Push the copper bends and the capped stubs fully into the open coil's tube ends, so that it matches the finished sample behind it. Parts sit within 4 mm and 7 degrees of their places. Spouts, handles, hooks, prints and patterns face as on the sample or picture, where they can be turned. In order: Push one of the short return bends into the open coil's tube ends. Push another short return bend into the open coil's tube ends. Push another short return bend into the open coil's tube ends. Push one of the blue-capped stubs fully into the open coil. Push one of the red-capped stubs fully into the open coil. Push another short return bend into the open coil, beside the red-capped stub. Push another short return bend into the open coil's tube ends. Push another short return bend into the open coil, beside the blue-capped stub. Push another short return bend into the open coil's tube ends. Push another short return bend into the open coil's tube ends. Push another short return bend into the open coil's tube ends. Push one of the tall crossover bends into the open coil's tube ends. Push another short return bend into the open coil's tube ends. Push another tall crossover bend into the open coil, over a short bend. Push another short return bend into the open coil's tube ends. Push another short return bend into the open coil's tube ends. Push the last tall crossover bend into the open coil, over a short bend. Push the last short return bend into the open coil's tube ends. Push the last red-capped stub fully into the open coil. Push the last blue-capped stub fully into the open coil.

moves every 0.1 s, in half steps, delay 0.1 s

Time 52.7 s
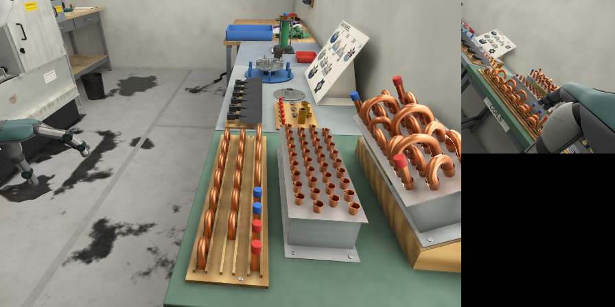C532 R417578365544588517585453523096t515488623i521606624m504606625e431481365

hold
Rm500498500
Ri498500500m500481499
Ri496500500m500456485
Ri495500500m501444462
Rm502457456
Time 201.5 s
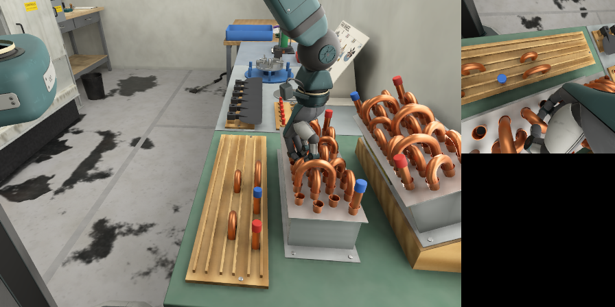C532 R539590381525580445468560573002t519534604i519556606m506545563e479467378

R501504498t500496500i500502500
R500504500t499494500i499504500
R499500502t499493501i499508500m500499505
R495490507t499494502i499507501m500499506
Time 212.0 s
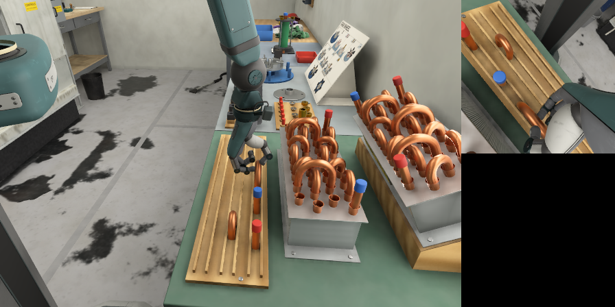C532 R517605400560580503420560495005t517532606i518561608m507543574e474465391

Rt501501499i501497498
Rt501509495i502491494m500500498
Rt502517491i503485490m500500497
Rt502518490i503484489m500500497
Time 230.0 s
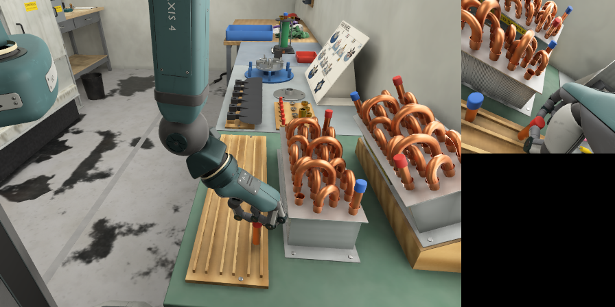C532 R512602351504599511595500468006t518532606i518561608m506544566e477462351

R550404526500492500500
R570418534500490500500m500501498
R578442537500490500500
R567472533499492502500
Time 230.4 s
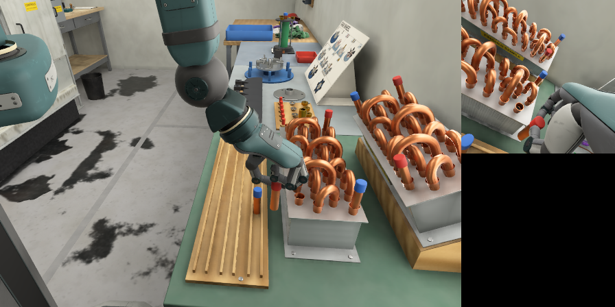C532 R521582356504599512596499473006t518532606i518561608m506544564e467446356

R546494524500494500500
R522504514500496500500
R507504505
hold
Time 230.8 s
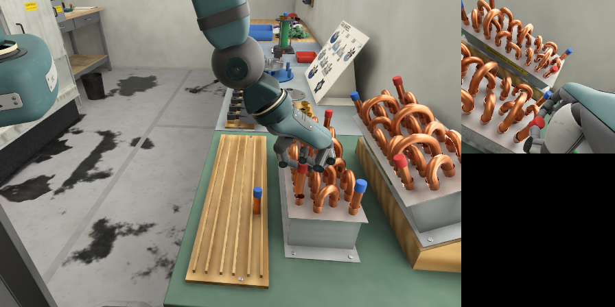C532 R532579361502599512598500478006t518532606i518561608m506545562e467446359

R500500500
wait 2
R500502500
R501504498
R501506498
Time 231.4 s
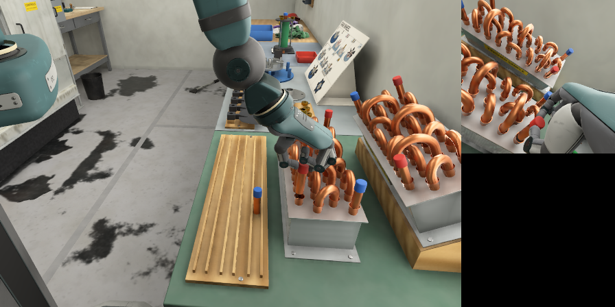C532 R532580361503599512598500478006t518532606i518561608m506545562e468447359

R501510498498498499500
R501512498
R500512500
R500508500
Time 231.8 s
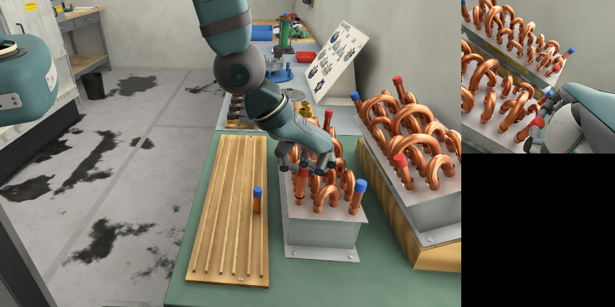C532 R532582361503599511598499479006t518532606i518561608m506545562e469448359

R500506500
hold
hold
Rt499505498i502492496
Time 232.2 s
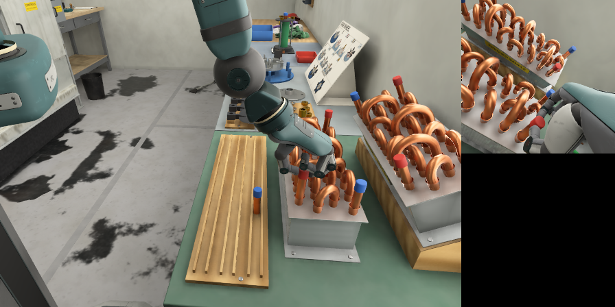C532 R532583361503599511598499479006t518532606i518561608m506545562e470449359

hold
Rt499506497i502491495
R498504499t499508496i501490494
R497506501i501489494
R497508501
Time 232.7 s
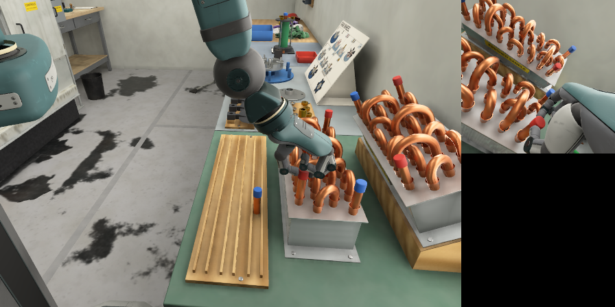C532 R532583360503599511598499479006t518532606i518561608m506545562e470449359

R497512501t500506497i502492496
Rt500502499i501497499
Rt500499500i500501500
Rt500496501i499503500
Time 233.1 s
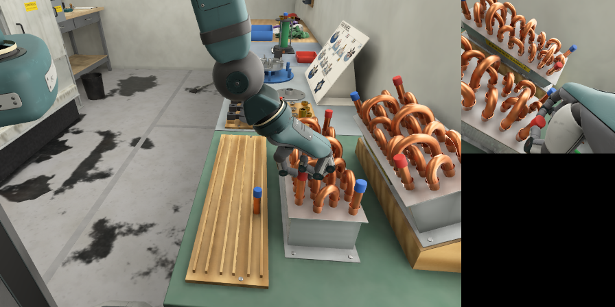C532 R532584361503599511598499479006t518532606i518561608m506545562e470450359

hold
Rt500498500
hold
R500496500i500501500m500499505
R500494500t500501500m500498507
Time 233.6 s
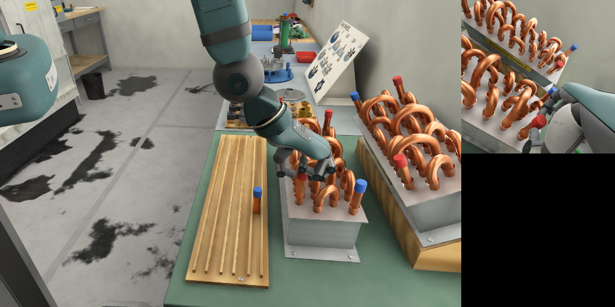C532 R532584361503599511598499479011t518529606i518564608m506545562e471450359

R500492500m500498508
R500490500m500500506
R500482500m500501505
R500474500t500505500i501495500m500501504
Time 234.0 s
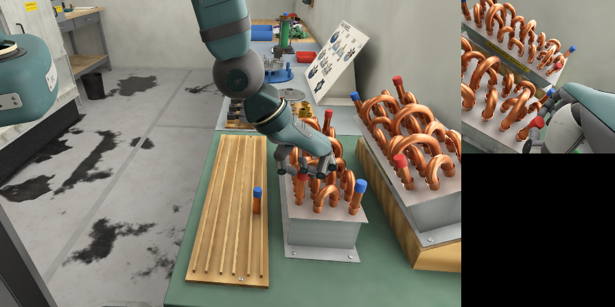C532 R532583361503599511598499479010t518529607i518565608m506543571e470449359

R503478499
R503490499i501495500
R504496500i500495500
Rt500501500i500495500
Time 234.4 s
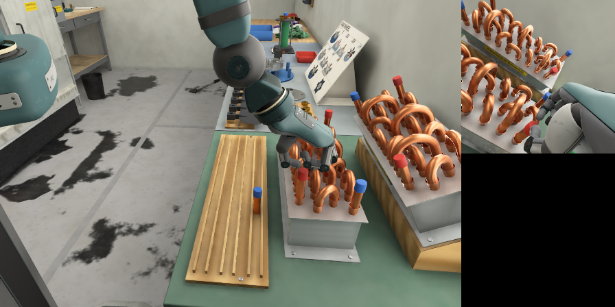C532 R532579361503599511598499479004t518534607i519560608m506544574e467446359

Rt500501500i500495500
Rt500502500i501495500
Rt500503500i501495500
Rt500504500
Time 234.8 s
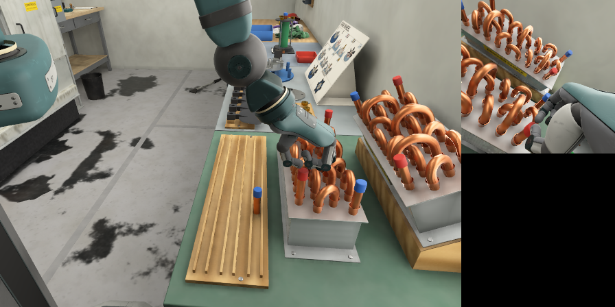C532 R533578361503599511598499479000t518535607i519555608m506544574e467446359

Ri500498499
R500502500t500504499
R500506500t500505499
R500512500t500500499
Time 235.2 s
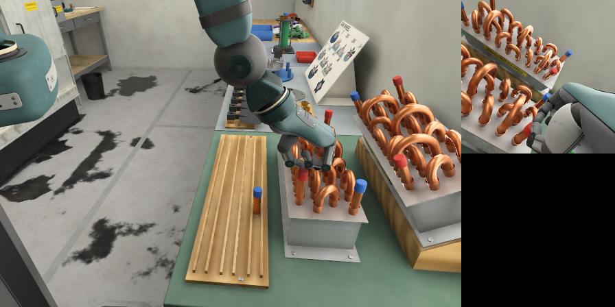C532 R533579361503599511598499479000t518539607i519552608m506544574e467446359

R500520500t500501499i500497499m500500498
R500526500m500500497
R497532501t501508496i502491495
R499532502t502515491i503486490m500500497
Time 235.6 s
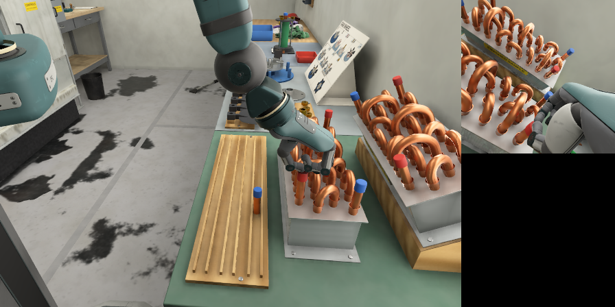C532 R533581360503599511598499479000t517540605i519551607m507544573e469448359

R497534501t503519489i504483488m500500497
R499534502m500500497
R499534502i503483490m500500497
Rm500500497
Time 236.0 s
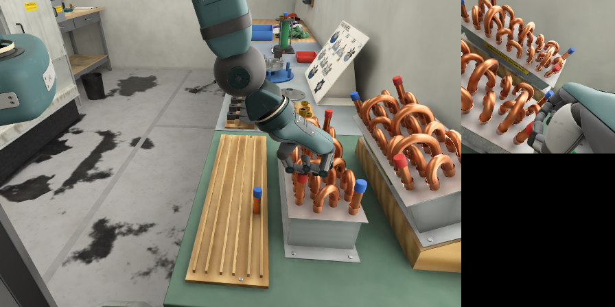C532 R533582360504599511598499479000t517540604i520550605m507544569e470449359

Rm500500497
Rm500500497
Rm500500497
R499532502
